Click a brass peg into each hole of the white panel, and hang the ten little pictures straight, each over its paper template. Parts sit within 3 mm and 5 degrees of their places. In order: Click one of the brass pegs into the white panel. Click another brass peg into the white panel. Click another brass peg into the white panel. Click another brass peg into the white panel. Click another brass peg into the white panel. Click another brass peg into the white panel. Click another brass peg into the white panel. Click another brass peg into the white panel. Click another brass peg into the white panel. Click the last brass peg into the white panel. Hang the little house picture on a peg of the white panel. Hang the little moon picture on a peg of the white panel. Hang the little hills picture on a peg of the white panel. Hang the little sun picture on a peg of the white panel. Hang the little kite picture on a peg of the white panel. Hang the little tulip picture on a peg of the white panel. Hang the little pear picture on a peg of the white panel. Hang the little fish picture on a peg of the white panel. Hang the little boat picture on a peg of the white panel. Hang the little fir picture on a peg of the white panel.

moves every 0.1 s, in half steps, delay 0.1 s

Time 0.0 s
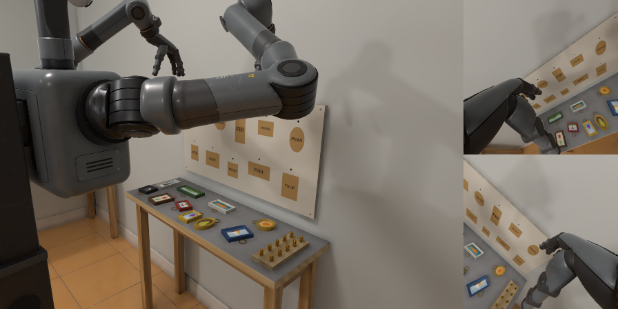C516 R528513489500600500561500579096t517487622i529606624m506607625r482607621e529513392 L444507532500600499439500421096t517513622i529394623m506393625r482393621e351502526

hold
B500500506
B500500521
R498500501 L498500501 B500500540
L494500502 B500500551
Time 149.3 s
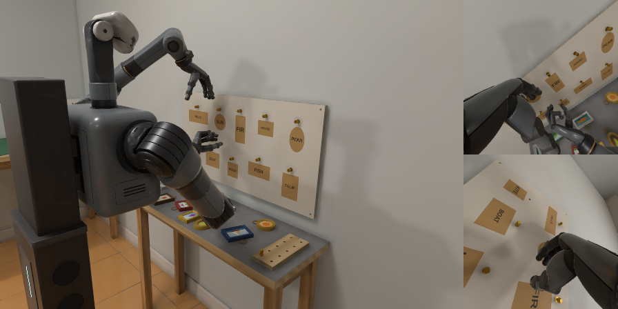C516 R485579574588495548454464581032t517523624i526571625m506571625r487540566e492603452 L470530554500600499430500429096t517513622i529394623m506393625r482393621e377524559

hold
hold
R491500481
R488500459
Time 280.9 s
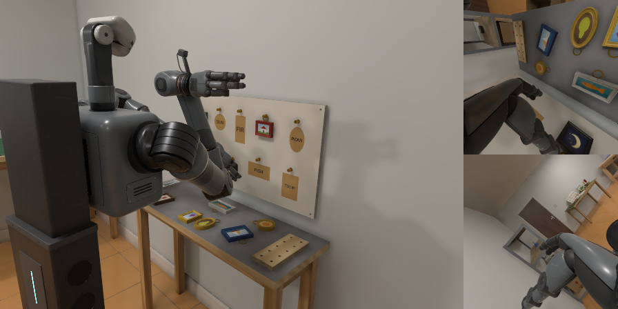C516 R505511460600500509509500400096t517490623i529604624m506604624r487540566e491593477 L502604550538555574437456565096t517513622i529398625m506393625r487460566e389539557

L540534463474480492500
L540534463474480492500
L538532467472478493500
L536530468472478493500
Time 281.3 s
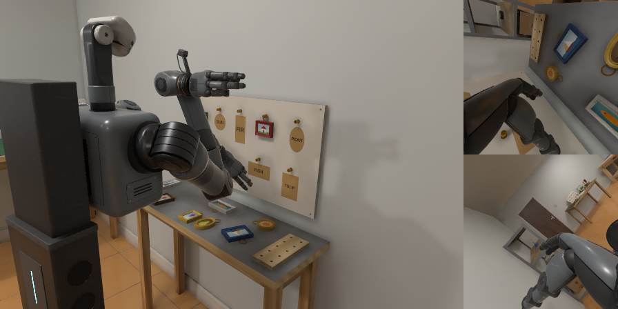C516 R505511460600500509509500400096t517490623i529604624m506604624r487540566e491593477 L511612542531568566425474561096t517513622i529398625m506393625r487460566e397550555

L535530470474478494500
L534530472474476494500
L531528475475476493500
L530528476475476493500
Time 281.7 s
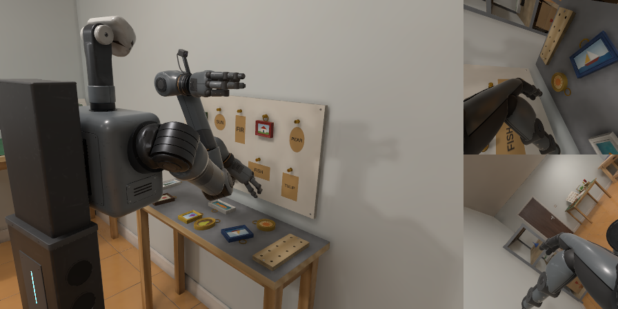C516 R505511460600500509509500400096t517490623i529604624m506604624r487540566e491593477 L518618536523579557416487552096t517513622i529398625m506393625r487460566e405560552

L529526479475474496500e527532480
L529526479476474498500
L527524480476474498500
L524524482475474496500
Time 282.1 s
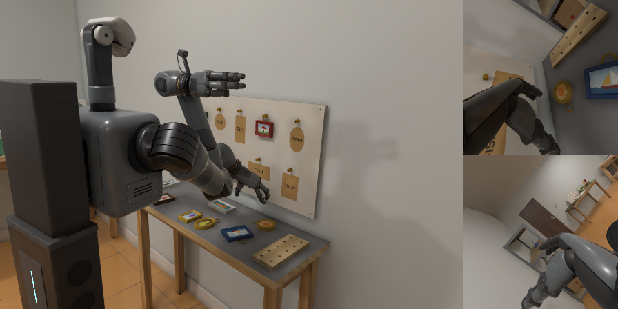C516 R505511460600500508508500400096t517490623i529604624m506604624r487540566e491593477 L525626529515589543406500534096t517513622i529398625m506393625r487460566e411568547

L522524486476474498500
L522524486476474498500
L521522485478474496500
L519522486479472498500
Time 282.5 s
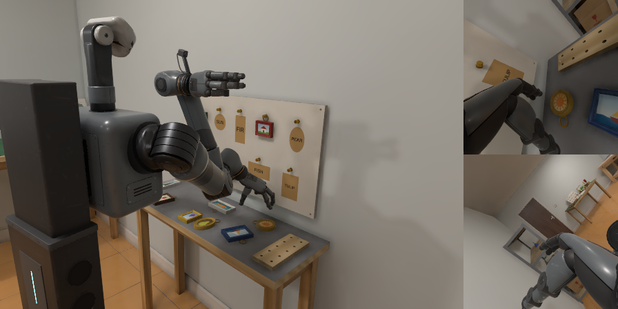C516 R505511460600500509509500400096t517490623i529604624m506604624r487540566e491593477 L530631526509596527401505514096t517513622i529398625m506393625r487460566e415575542

L517522490478472501500
L516524491478472501500
L517524493478472501500
L517526493482474503500
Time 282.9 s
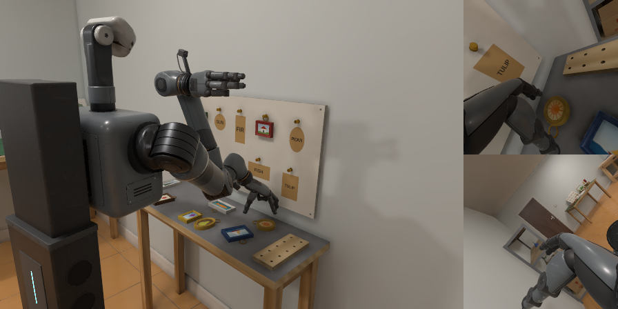C516 R505511460600500509509500400096t517490623i529604624m506604624r487540566e491593477 L533636523505599513400506494096t517513622i529398625m506393625r487460566e419581536

L515526497488480504500
L510524497491486504500
L504514499494492502500
hold
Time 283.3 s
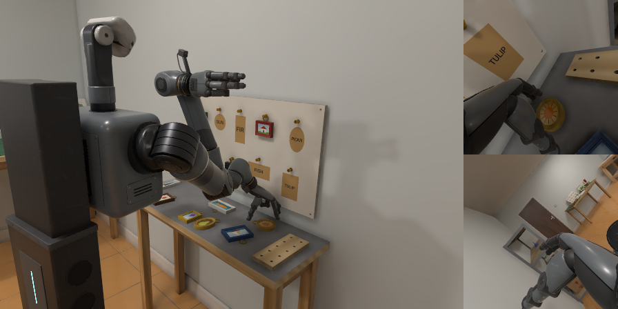C516 R505511460600500509509500400096t517490623i529604624m506604624r487540566e491593477 L537642521500600501403500475096t517513622i529397625m506393625r487460566e424583530

hold
L500500500
hold
hold
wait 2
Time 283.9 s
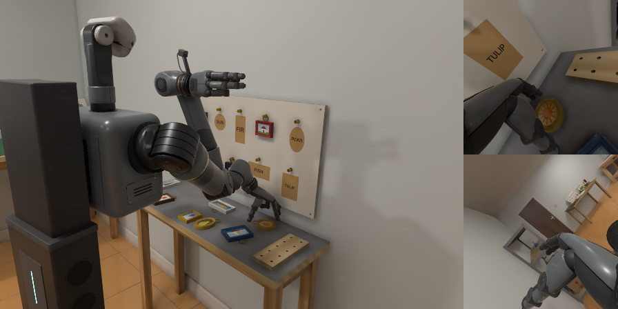C516 R505511460600500509509500400096t517490623i529604624m506604624r487540566e491593477 L537643521500600500403500474096t517513622i529397625m506393625r487460566e424584529

hold
Lt500496501i500501500m500504499
L504504499
L507506500t500497501m500503500
L509506499
L504508499
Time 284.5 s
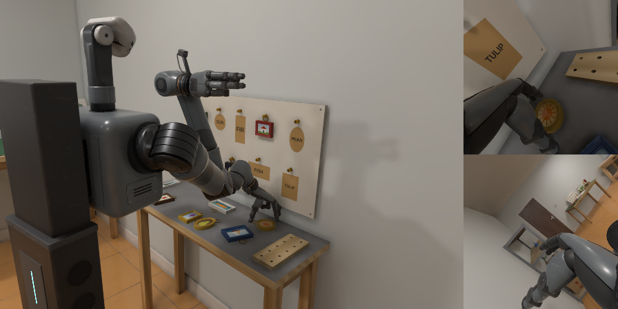C516 R505511460600500509509500400096t517490623i529604624m506604624r487540566e491593477 L538643521500600500403500474093t517509623i528402626m506397624r487460566e425584528

L501512502
L500512500
L499512498
L500512500
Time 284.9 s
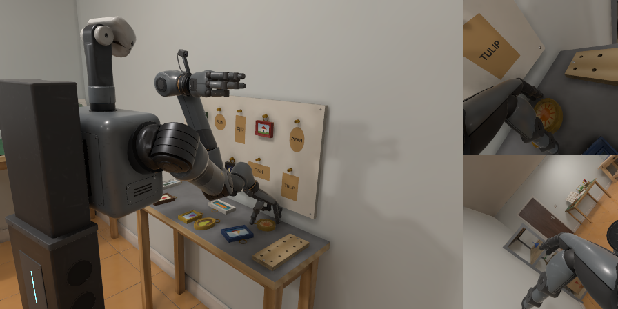C516 R505511460600500509509500400096t517490623i529604624m506604624r487540566e491593477 L539646521500600500403500474093t517509623i528402626m506397625r487460566e425584527

L500510500
L499510498
L500508500
Le503494500
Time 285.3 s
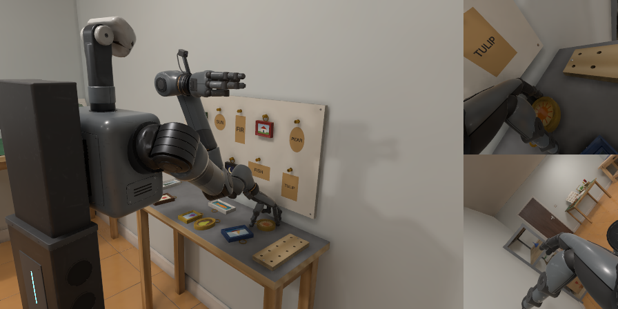C516 R505511460600500509509500400096t517490623i529604624m506604624r487540566e491593477 L538648521500600500403500474093t517509623i528402626m506397625r487460566e425585526

hold
hold
hold
hold
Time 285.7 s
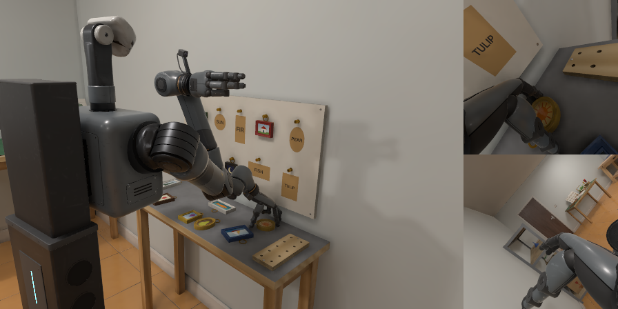C516 R505511460600500509509500400096t517490623i529604624m506604624r487540566e491593477 L539649521500600500403500474093t517509623i528403626m506397625r487460566e426584526

Lt500494501i500499499m500504500
Lt500493501i500500499m500505500
Lt500494500i500499498m500505500
Lt500496500m500505500
Lt500497500i500498498m500505500
Lt500496500i500502499m500505500
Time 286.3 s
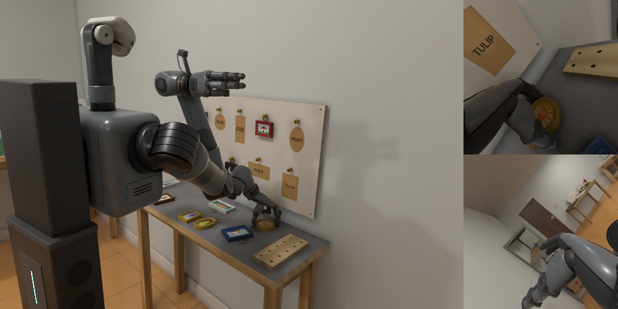C516 R505511460600500509509500400096t517490623i529604624m506604624r487540566e491593477 L539649521500600500403500474081t517501624i528404625m506403625r487460566e426585526

Lt500496500i500505500m500505500
Lt500496500i499505500m500505500
Lt500496500i499506500m500505500
Lt500501500i499505500m500499500
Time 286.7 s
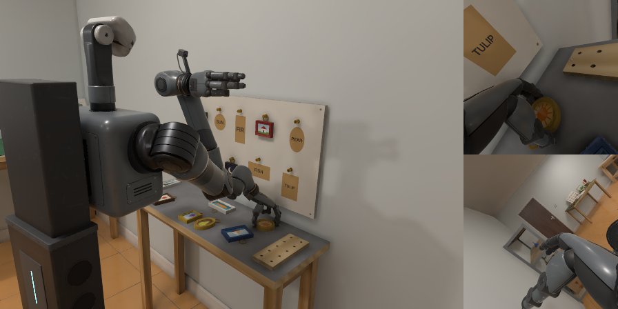C516 R505511460600500509509500400096t517490623i529604624m506604624r487540566e491593477 L539649521500600500403500474072t517497624i528408625m506409625r487460566e426585526

Li499505500m500499500
Lt500493500i500502500m500503499
Lt500482500i500506500m500509499r500500497
Lt501473499i499510501m500512499
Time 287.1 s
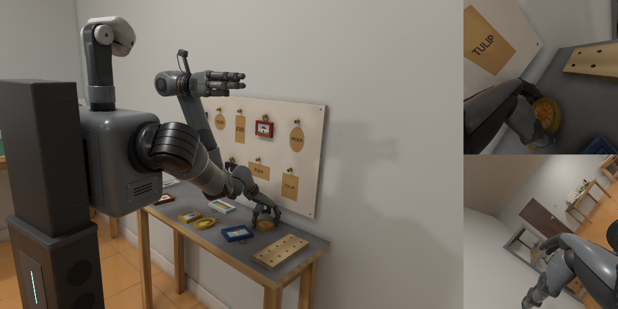C516 R505511460600500509509500400096t517490623i529604624m506604624r487540566e491593477 L539649521500600500403500474070t517497624i527411624m506410624r487460566e426585526

L499494498i499512500m500512499r500500497
L500478500t502475498i499513500m500513499r500500497
L498464501502502499500r500500497
L493456498503504498500r500500497
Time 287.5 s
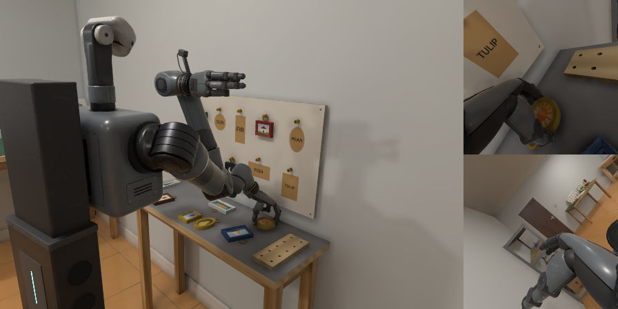C516 R505511460600500509509500400096t517490623i529604624m506604624r487540566e491593477 L539646521500600500403500474068t516495624i527411625m506411624r487459562e426584527

L486458501506508495500
L481462504513516491500r500499497
L474468509517524485500
L471470511518526487500
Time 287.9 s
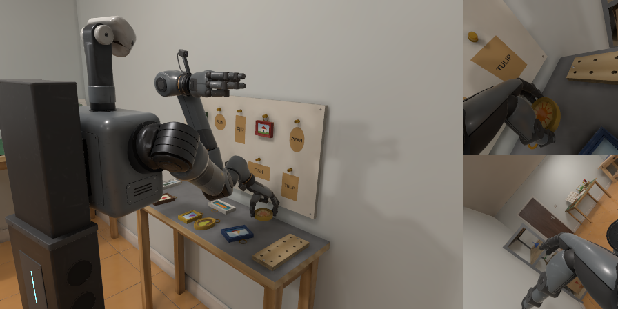C516 R505511460600500509509500400096t517490623i529604624m506604624r487540566e491593477 L535637522507600507402508484068t516495624i527411625m506411624r487459559e421582533

L470468517519526486500t503475498r500499498
L470464520521526487500e452482540
L468462524522524489500e452476540
L467458526522524489500e453474537
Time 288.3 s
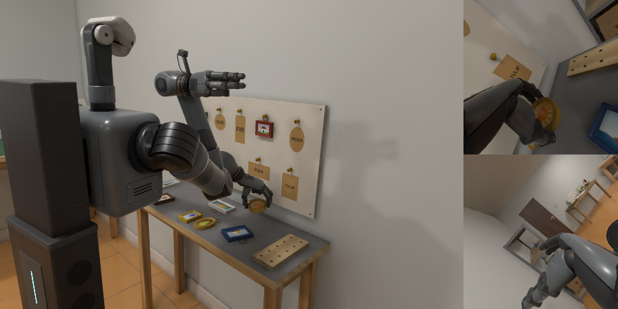C516 R505511460600500509509500400096t517490623i529604624m506604624r487540566e491593477 L529629526520596520402519505068t517495624i527411625m506411625r486458556e410581542

L466458528522524489500e449472535
L464456532523524491500
L460454534524524492500
L460452537526524491500
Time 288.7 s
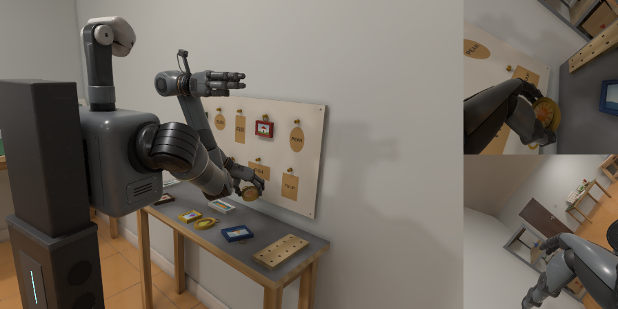C516 R505511460600500509509500400096t517490623i529604624m506604624r487540566e491593477 L523621532531590530406524524068t517495624i527411625m506411625r486458556e399575550

L460450537527522493500
L459450539528520494500
L459448542528520494500
L459448542526520496500
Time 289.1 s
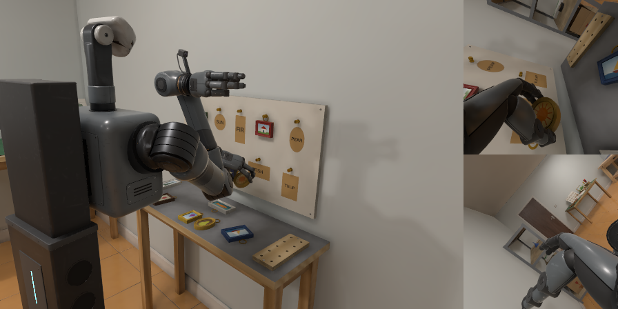C516 R505511460600500509509500400096t517490623i529604624m506604624r487540566e491593477 L513608542544579544414522547068t517495624i527411625m506411625r486458556e387565555

L459448542526520496500
L460450544529518496500
L461450545532516496500
L461450545530516498500
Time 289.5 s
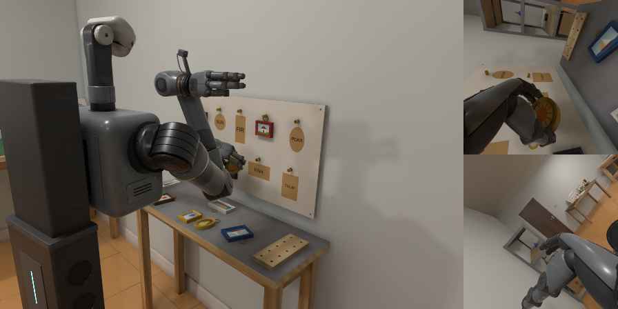C516 R505511460600500509509500400096t517490623i529604624m506604624r487540566e491593477 L504596552554566553423513562068t517495624i527411625m506411625r486458556e375554558

L460450544530516498500
L463452544532514499500
L465454543532514499500
L467456544533512498500
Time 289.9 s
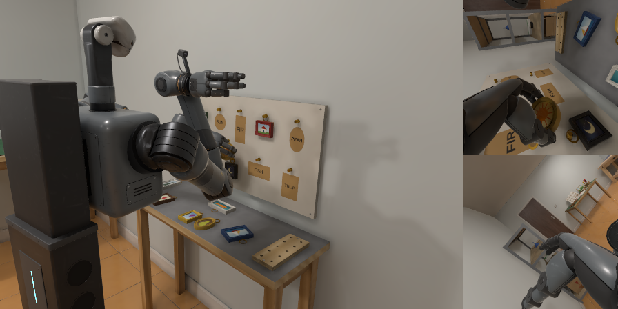C516 R505511460600500508508500400096t517490623i529604624m506604624r487540566e491593477 L496585562561551560431498572068t517495624i527411625m506411625r486458556e365542556

L469458542534510500500
L469460540534510500500
L473462537534510500500
L474466536533508501500
